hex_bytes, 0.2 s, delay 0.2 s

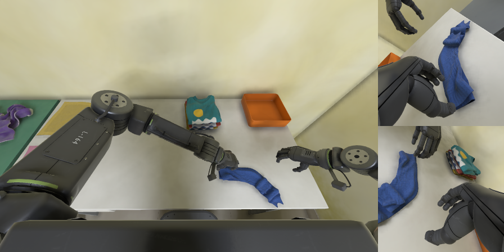R 385 541 199, 0 100 0, -77 0 64, 49, tips 13 9 104, 18 70 105, 4 70 105, -11 70 102, -23 72 92. L 152 587 200, -1 100 -1, -99 -1 -12, 43, tips 12 -12 104, 18 -68 105, 3 -67 105, -11 -68 102, -23 -70 91. Base. Head 0 54. Camera 1423, 0 81 58, 100 0 0

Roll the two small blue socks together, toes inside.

8008008008008008006498008008008008008008008008008008008008008008008147C988B7EE800859744800800800800800800800800800800800800800800800800800800800800
